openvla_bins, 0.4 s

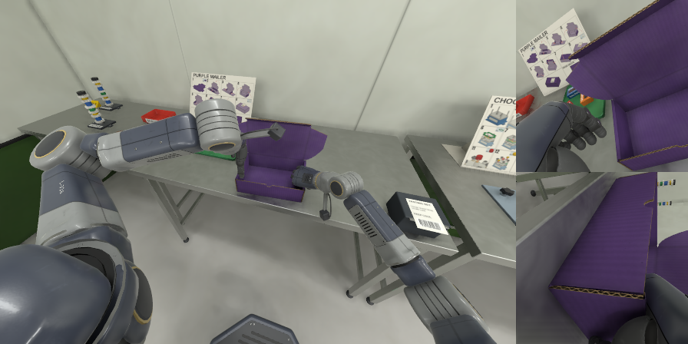R 183 41 708, 24 8 97, -94 -23 25, 6, tips 15 38 123, 21 59 125, 4 61 125, -13 62 121, -27 63 109. L -48 -25 511, 4 66 75, 6 75 -66, 64, tips 15 -7 124, 21 -87 125, 4 -87 125, -12 -87 122, -28 -89 109. Base. Head 17 43. Camera 1335, 0 -73 -68

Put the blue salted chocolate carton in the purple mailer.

128 122 121 128 129 129 19 128 124 129 128 131 128 128 130 128 128 131 129 128 130 128 125 131 128 109 114 122 184 128 128 128 128 128 128 128 128 128 128 128 128 128 127 127 128 128 128 128 128
